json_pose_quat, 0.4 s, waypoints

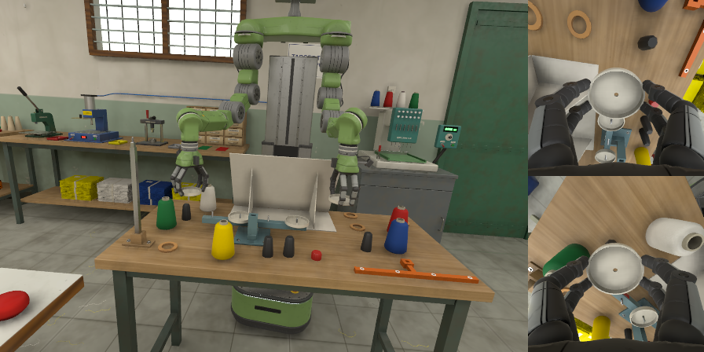R 518 -289 123, -1 0 -100, -83 56 1, 72, tips 19 -45 147, 18 43 147, -18 43 147, -18 -45 147. L 513 263 157, -1 1 -100, 97 25 -1, 71, tips 19 44 147, 18 -43 147, -18 -44 147, -18 45 147. Base. Camera 1458 158 452, -95 -17 -25, -19 98 6
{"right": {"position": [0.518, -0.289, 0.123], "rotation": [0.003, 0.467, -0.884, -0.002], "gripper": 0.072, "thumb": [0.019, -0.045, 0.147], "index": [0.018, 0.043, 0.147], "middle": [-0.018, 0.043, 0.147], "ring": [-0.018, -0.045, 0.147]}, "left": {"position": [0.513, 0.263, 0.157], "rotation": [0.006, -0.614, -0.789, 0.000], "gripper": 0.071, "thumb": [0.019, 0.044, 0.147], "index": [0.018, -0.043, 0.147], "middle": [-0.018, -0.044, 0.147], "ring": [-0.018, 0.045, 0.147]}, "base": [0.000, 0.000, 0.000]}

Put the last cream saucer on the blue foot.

{"right": {"position": [0.562, -0.218, 0.113], "rotation": [0.001, 0.524, -0.852, -0.001], "gripper": 0.057, "thumb": [0.019, -0.038, 0.147], "index": [0.018, 0.030, 0.146], "middle": [-0.018, 0.030, 0.146], "ring": [-0.018, -0.029, 0.146]}, "left": {"position": [0.535, 0.122, 0.120], "rotation": [0.002, -0.604, -0.797, 0.002], "gripper": 0.057, "thumb": [0.019, 0.036, 0.147], "index": [0.018, -0.030, 0.146], "middle": [-0.018, -0.031, 0.146], "ring": [-0.018, 0.031, 0.146]}}
